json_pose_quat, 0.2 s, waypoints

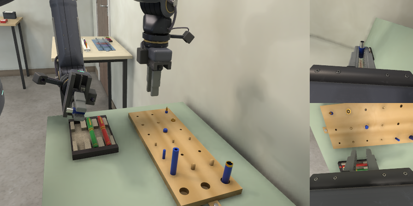R 570 -101 131, -1 0 -100, 0 -100 0, 22. L 370 -197 136, -1 -100 0, -27 0 -96, 10. Base. Camera 347 -657 374, 35 83 -43, 93 -36 6
{"right": {"position": [0.570, -0.101, 0.131], "rotation": [0.001, 1.000, -0.002, -0.004], "gripper": 0.022}, "left": {"position": [0.370, -0.197, 0.136], "rotation": [0.096, 0.093, -0.702, 0.700], "gripper": 0.010}, "base": [0.000, 0.000, 0.000]}

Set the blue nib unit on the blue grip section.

{"right": {"position": [0.605, -0.067, 0.109], "rotation": [0.001, 1.000, -0.002, 0.000]}, "left": {"rotation": [-0.064, -0.067, -0.706, 0.702], "gripper": 0.000}}
